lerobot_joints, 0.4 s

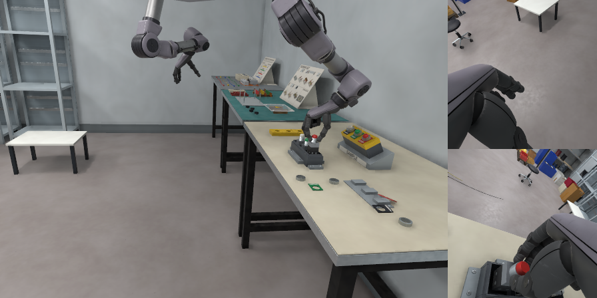R joints -22 45 89 77 -89 -127, 175 -455 901, -1 1 -100, -49 87 1, 14, tips 15 32 124, 22 61 125, 5 61 125, -12 43 56, -28 40 51. L joints -27 -4 126 -30 -96 123, 251 345 1023, 39 -8 -92, 49 -82 28, 96, tips 15 12 123, 26 -105 124, 5 -106 125, -16 -106 122, -40 -102 103. Torso joints 679. Base. Camera -789 -935 1211, 68 65 -34, 70 -71 4
{"right_j1.pos": -21.8, "right_j2.pos": 44.6, "right_j3.pos": 89.3, "right_j4.pos": 76.9, "right_j5.pos": -89.0, "right_j6.pos": -126.6, "right_grip.pos": 15, "right_thumb_x.pos": 14.9, "right_thumb_y.pos": 31.5, "right_thumb_z.pos": 123.9, "right_index_x.pos": 21.7, "right_index_y.pos": 60.9, "right_index_z.pos": 125.2, "right_middle_x.pos": 5.0, "right_middle_y.pos": 60.7, "right_middle_z.pos": 125.0, "right_ring_x.pos": -11.8, "right_ring_y.pos": 43.0, "right_ring_z.pos": 56.1, "right_little_x.pos": -27.6, "right_little_y.pos": 39.6, "right_little_z.pos": 50.7, "left_j1.pos": -27.1, "left_j2.pos": -4.2, "left_j3.pos": 126.1, "left_j4.pos": -29.6, "left_j5.pos": -95.8, "left_j6.pos": 122.9, "left_grip.pos": 100, "left_thumb_x.pos": 15.0, "left_thumb_y.pos": 12.0, "left_thumb_z.pos": 123.1, "left_index_x.pos": 25.9, "left_index_y.pos": -105.4, "left_index_z.pos": 124.4, "left_middle_x.pos": 5.0, "left_middle_y.pos": -106.2, "left_middle_z.pos": 125.3, "left_ring_x.pos": -16.1, "left_ring_y.pos": -106.4, "left_ring_z.pos": 121.7, "left_little_x.pos": -39.7, "left_little_y.pos": -102.0, "left_little_z.pos": 103.2, "t1.pos": 679.1, "forward.pos": 0.0, "left.pos": 0.0, "turn_left.pos": 0.0}

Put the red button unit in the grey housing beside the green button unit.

{"right_j1.pos": -20.3, "right_j2.pos": 42.7, "right_j3.pos": 86.8, "right_j4.pos": 75.1, "right_j5.pos": -89.6, "right_j6.pos": -128.2, "right_grip.pos": 0, "right_thumb_x.pos": 16.8, "right_thumb_y.pos": 43.7, "right_thumb_z.pos": 120.0, "right_index_x.pos": 20.7, "right_index_y.pos": 54.1, "right_index_z.pos": 123.1, "right_middle_x.pos": 5.0, "right_middle_y.pos": 54.9, "right_middle_z.pos": 122.1, "right_ring_x.pos": -11.6, "right_ring_y.pos": 42.2, "right_ring_z.pos": 55.8, "right_little_x.pos": -27.2, "right_little_y.pos": 38.7, "right_little_z.pos": 51.3, "left_j1.pos": -27.1, "left_j2.pos": -4.2, "left_j3.pos": 126.1, "left_j4.pos": -29.6, "left_j5.pos": -95.8, "left_j6.pos": 122.9, "left_grip.pos": 100, "left_thumb_x.pos": 15.0, "left_thumb_y.pos": 11.9, "left_thumb_z.pos": 123.1, "left_index_x.pos": 25.9, "left_index_y.pos": -105.4, "left_index_z.pos": 124.4, "left_middle_x.pos": 5.0, "left_middle_y.pos": -106.2, "left_middle_z.pos": 125.3, "left_ring_x.pos": -16.1, "left_ring_y.pos": -106.4, "left_ring_z.pos": 121.6, "left_little_x.pos": -39.7, "left_little_y.pos": -102.0, "left_little_z.pos": 103.2, "t1.pos": 679.1, "forward.pos": 0.0, "left.pos": 0.1, "turn_left.pos": 0.0}
